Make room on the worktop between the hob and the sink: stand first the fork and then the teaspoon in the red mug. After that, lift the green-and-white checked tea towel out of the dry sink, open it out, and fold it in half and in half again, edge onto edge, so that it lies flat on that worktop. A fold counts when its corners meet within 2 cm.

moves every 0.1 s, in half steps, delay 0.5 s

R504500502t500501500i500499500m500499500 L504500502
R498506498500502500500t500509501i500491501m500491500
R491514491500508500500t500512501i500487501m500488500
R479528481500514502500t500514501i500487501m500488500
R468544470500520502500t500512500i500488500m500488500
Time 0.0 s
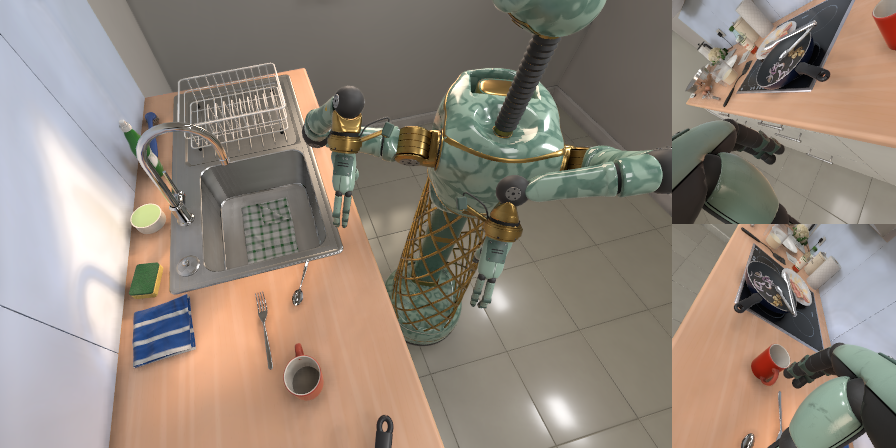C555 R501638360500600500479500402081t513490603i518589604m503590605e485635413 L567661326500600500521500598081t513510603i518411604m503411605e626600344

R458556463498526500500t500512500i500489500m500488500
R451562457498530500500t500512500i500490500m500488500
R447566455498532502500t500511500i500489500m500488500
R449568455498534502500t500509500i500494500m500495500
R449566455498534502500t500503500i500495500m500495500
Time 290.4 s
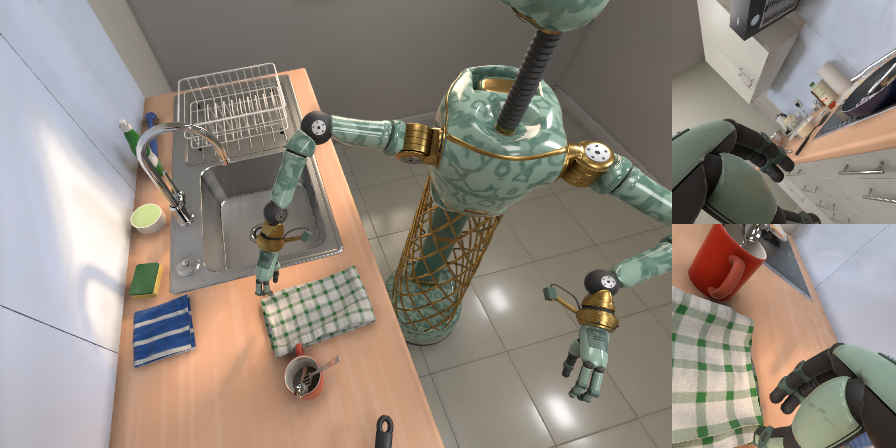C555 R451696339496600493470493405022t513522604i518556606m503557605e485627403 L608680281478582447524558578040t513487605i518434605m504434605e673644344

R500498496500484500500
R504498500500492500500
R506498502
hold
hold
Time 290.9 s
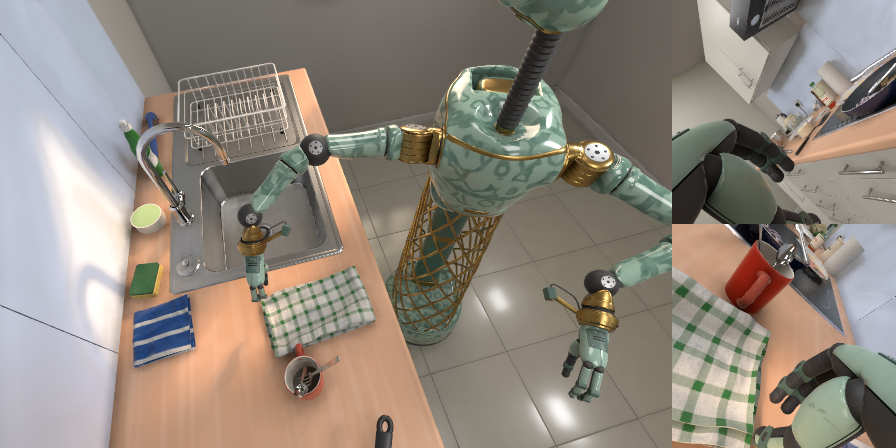C555 R447696337500600495500495400022t513522604i518556606m503557605e485636394 L608680281478582447524558578040t513487605i518434605m504434605e673644344

R506498502
hold
R508496502
R510496501
hold
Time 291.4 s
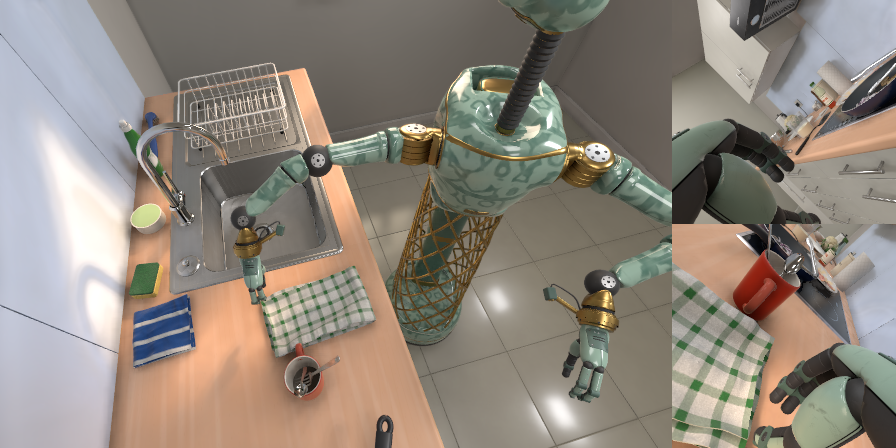C555 R446696337501600495505495400022t513522604i518556606m503557605e485637392 L608680281478582447524558578040t513487605i518434605m504434605e673643344

hold
hold
R506502504 L502504502
R506514504e500518494 L502518502e496518496
R506532502e500536494 L504534502e496536496
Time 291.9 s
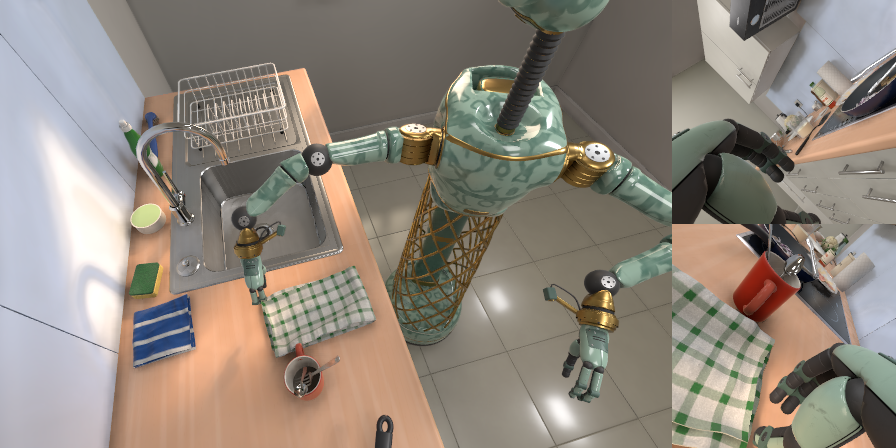C555 R447695336500600495505495400022t513522604i518556606m503557605e485636392 L608680281478582447524558578040t513487605i518434605m504434605e673644344

R506542502e502546492 L504544502e496546496
R506544502e502548492 L502546502e496546496
R506540502e500546494 L502544502e496544496
R506530502e500538496 L502532502e496536498
Re500520496 Le498518498
L504502502
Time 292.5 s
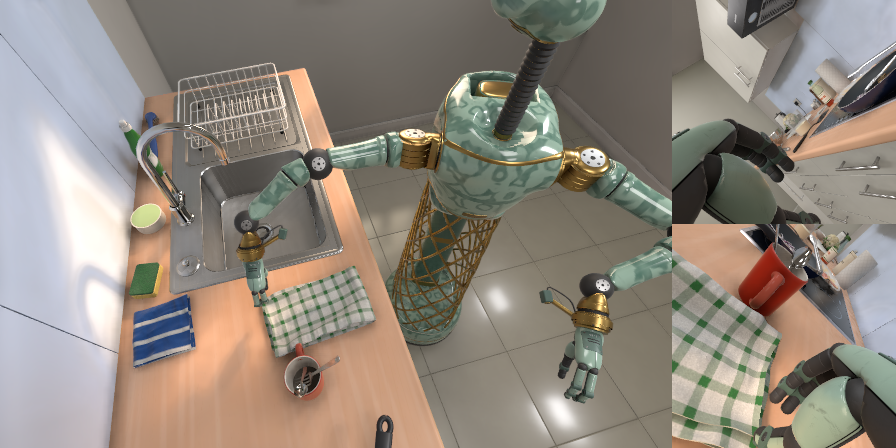C555 R447702336501600495505495400022t513522604i518556606m503557605e485643392 L608687281478582447524558578040t513487605i518434605m504434605e673650344

hold
hold
hold
R506506500504498500500
R506512500506498500500
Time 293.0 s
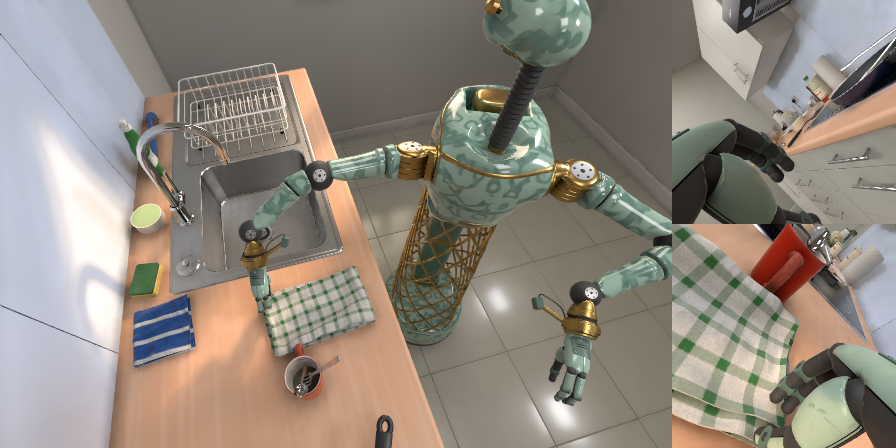C555 R447709336501600495505495400022t513522604i518556606m503557605e485650392 L608694281478582447524558578040t513487605i518434605m504434605e673657344

R506510500
R506506502
R506504504
R506502504
R506502502
R504502502
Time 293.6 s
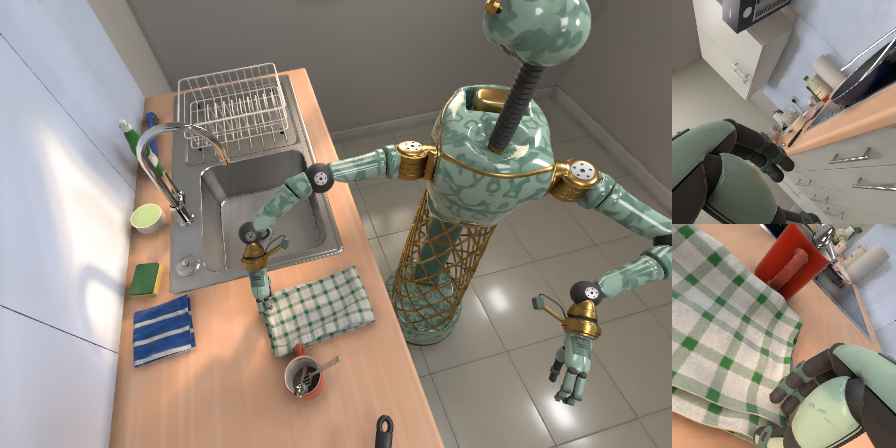C555 R447711336501600497506497400022t513522604i518556606m503557605e486651390 L608694281478582447524558578040t513487605i518434605m504434605e673657344

Rm500500501
hold
hold
R506502504502500500500t500501500i500499500
R506502508504500500500t500506499i500496499m500498500
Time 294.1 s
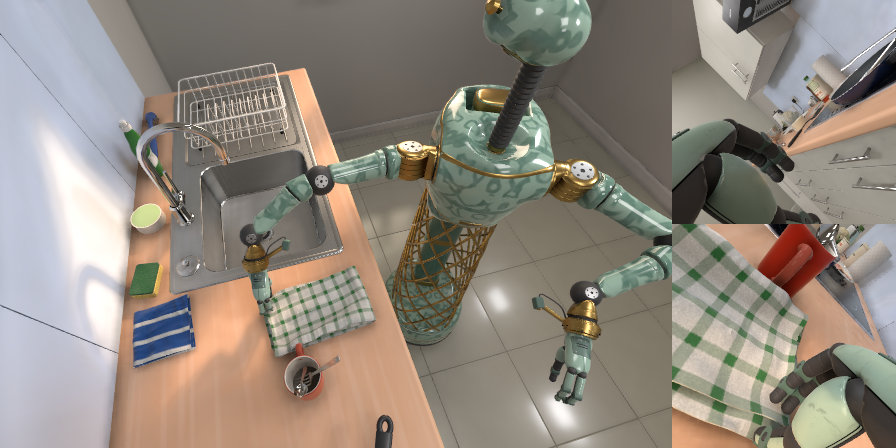C555 R447712336500600497506497400022t513522604i518556605m503557605e486652389 L608694281478582447524558578040t513487605i518434605m504434605e673657344

R503502510504500500500t501511497i500492498m500497499
R504502508504500500500t501513496i500491497m500496498
R504502506t501510497i500493498m500497499
hold
Rm500498500
